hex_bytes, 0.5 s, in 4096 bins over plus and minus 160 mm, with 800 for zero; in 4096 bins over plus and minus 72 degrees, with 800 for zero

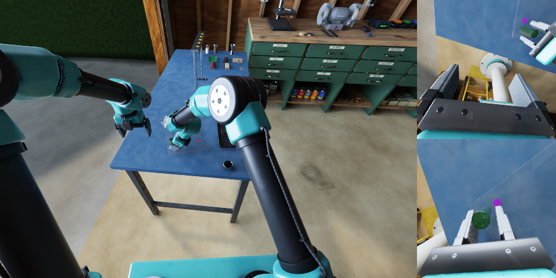R -172 688 589, -49 87 11, 22 0 98, 34. L -298 518 514, 0 100 0, 100 0 4, 94. Camera 740, 0 74 68, 100 0 0

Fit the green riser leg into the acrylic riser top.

72680165880080080077C800800800800800800000
